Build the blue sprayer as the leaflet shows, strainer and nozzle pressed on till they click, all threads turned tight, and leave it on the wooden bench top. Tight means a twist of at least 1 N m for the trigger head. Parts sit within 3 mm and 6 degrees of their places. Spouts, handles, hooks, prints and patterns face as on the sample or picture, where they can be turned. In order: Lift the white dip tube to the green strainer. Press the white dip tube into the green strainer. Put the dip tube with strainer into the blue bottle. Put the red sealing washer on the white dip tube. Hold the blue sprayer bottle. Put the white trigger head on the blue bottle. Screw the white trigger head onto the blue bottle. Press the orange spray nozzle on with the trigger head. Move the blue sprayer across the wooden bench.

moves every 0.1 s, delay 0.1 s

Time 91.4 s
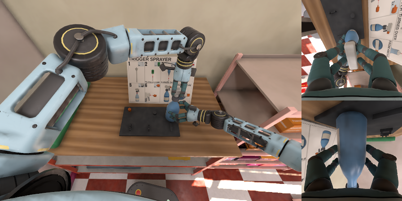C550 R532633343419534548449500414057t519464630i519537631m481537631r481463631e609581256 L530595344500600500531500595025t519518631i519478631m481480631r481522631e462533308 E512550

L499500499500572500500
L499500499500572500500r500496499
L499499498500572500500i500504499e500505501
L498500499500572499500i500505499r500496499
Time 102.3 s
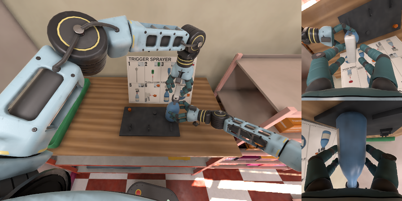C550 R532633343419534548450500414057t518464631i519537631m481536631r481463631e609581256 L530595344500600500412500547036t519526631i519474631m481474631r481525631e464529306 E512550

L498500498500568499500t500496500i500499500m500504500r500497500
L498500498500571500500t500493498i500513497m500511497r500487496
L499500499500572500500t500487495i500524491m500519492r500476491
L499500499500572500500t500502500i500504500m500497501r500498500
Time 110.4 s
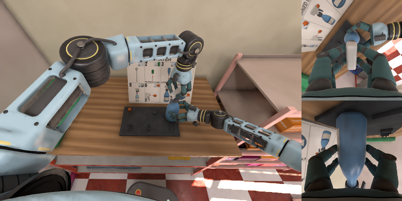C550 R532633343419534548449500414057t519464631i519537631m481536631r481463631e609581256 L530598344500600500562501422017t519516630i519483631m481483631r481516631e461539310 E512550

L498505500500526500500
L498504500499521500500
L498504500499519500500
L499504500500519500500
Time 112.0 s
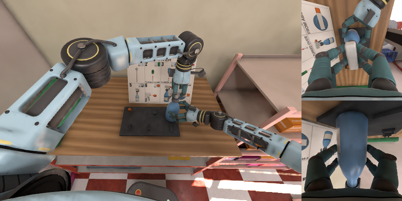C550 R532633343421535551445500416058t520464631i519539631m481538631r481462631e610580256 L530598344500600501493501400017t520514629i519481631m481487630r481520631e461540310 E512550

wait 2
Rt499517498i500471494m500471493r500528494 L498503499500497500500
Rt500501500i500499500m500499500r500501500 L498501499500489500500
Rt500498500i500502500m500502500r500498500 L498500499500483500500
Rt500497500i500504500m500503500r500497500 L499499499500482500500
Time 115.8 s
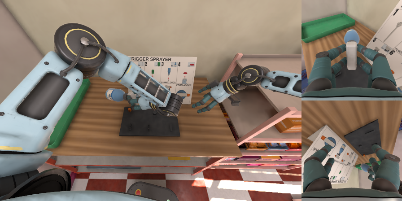C550 R559607338456586525450499414093t519445631i519555631m481554631r481446631e613535258 L475611345422534553557501582017t519516630i519483630m481484631r481517630e465541309 E512550

L476547529516496523500e514585494
L480543522512497518500e504582490
L486535511508498512500e501562487
L492526504e501542488
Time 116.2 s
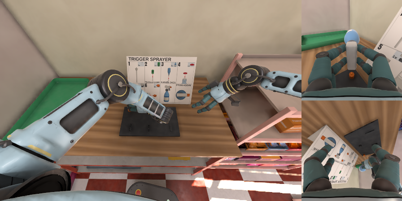C550 R559607338456586525450499414093t519445631i519555631m481554631r481446631e613535258 L468624354415506552552500585017t519516630i519483630m481484631r481517630e468562307 E512550

L497515499
hold
hold
hold
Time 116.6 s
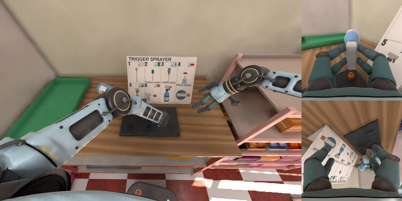C550 R559607338456586525450499414093t519445631i519555631m481554631r481446631e613535258 L466631355414500551551500586017t519516630i519483630m481484631r481517630e468573305 E512550

hold
hold
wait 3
L498500499
L498503499
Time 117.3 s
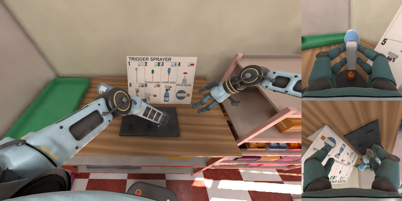C550 R559607338456586525450499414093t519445631i519555631m481554631r481446631e613535258 L466631355414500552552500586017t519516630i519483630m481484631r481517630e468572305 E512550

L498505499e498509497
L499506499e497511496
L498506498e497512497
L498506499e498511496
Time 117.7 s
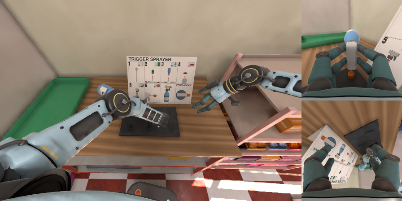C550 R559607338456586525450499414093t519445631i519555631m481554631r481446631e613535258 L466633355414500551551500586017t519516630i519483630m481484631r481517630e468575304 E512550

L498507498e498511496
L498506499e498511496
L498507498
L499506499
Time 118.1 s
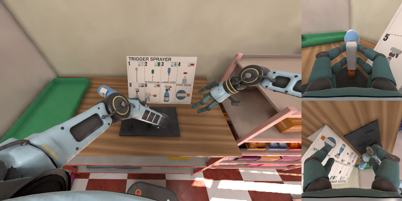C550 R559607338456586525450499414093t519445631i519555631m481554631r481446631e613535258 L466635355414500551551500586017t519516630i519483630m481484631r481517630e467578303 E512550

L499506499t500472485
L499506499
L499506499
L499507499
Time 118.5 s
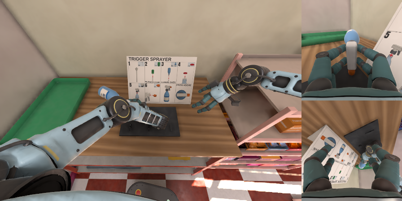C550 R559607338456586525450499414093t519445631i519555631m481554631r481446631e613535258 L466637355414499551551500586017t519516630i519483630m481484631r481517630e468581302 E512550

L499509499499501500500
L499510499e500513493
L499510499e499513493
L498512499t499470482i500544467m500544466r500456467
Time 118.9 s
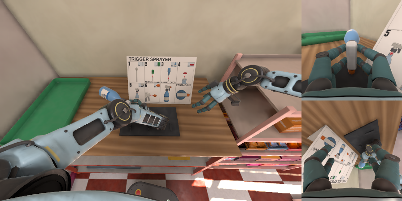C550 R559607339456586525450500414093t519445631i519555631m481554631r481446631e613535259 L466639356414499552552500586017t519516630i519483630m481484631r481517630e467584301 E512550

L498513499
L498512499
L498513499
L498513499499500499500
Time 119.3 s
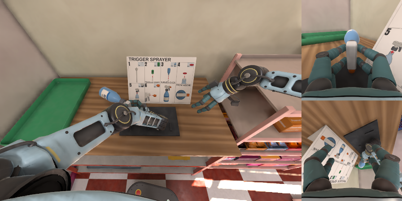C550 R559607339456586525450500414093t519445631i519555631m481554631r481446631e612536260 L465640357414498552552500586017t519516630i519483630m481484631r481517630e468586300 E512550

L498501500
L498501500499500499500
hold
hold
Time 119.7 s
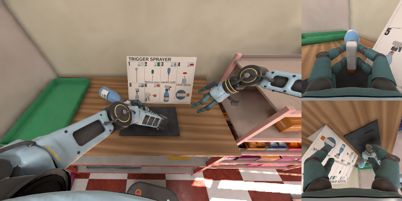C550 R559607339456586525450499414093t519445631i519555631m481554631r481446631e613535259 L466639356414499552552501586017t519516630i519483630m481484631r481516630e467584300 E512550

hold
hold
hold
L499493498
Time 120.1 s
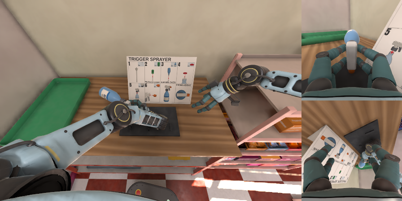C550 R559607339456586525450499414093t519445631i519555631m481554631r481446631e613535259 L466639356414499552552500586017t519516630i519483630m481484631r481516630e467584300 E512550

L499482498499500499500e494478513
L497464498498499496500e492454525
L493448497496497492500e486433530
L485438495491493484500e470419531
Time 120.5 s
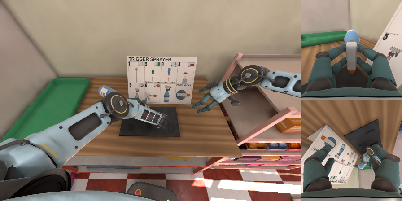C550 R559607338456586525450499414093t519445631i519555631m481554631r481446631e613535258 L466630355414504552552500586017t519516630i519483630m481484631r481517630e464572306 E512550

L479433494487489476500
L476432494484487469500
R498500499 L475433494484486465500
L475436493485488463500
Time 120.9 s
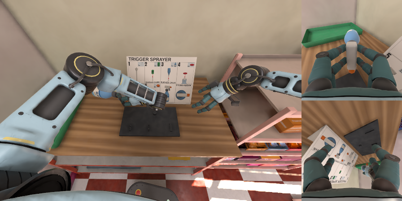C550 R559607338456586525450499414093t519445631i519555631m481554631r481446631e613535258 L458610353416539537540501591017t519516630i519483630m481484631r481517630e444544313 E512550

L475442492485491462500
L474452492485496462500
L473463492485501462500
L472473493485505462500
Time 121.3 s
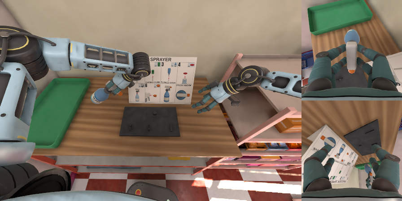C550 R559607338456586525450499414093t519445631i519555631m481554631r481446631e613535258 L451594351440577522535501594017t519516630i519483630m481484631r481517630e417533306 E512550

L472482493485509463500
L472487493484511463500
L473493494484512465500
L478504495486510472500
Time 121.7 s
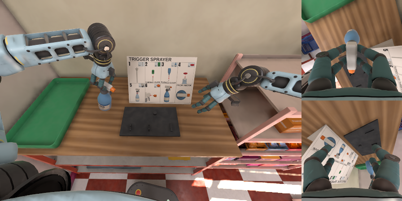C550 R559607338456586525450499414093t519445631i519555631m481554631r481446631e614535258 L444590349476596511544501590017t519516630i519483630m481484631r481517630e400535296 E512550

L484516496490507480500
L491522497494504489500
L497520498
L499513498
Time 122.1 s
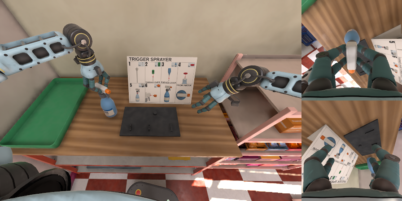C550 R559607338456586525450499414093t519445631i519555631m481554631r481446631e614535258 L439596348499600500552500586017t519516630i519483630m481484631r481517630e390542288 E512550

hold
L500501498500500500500
hold
hold
hold
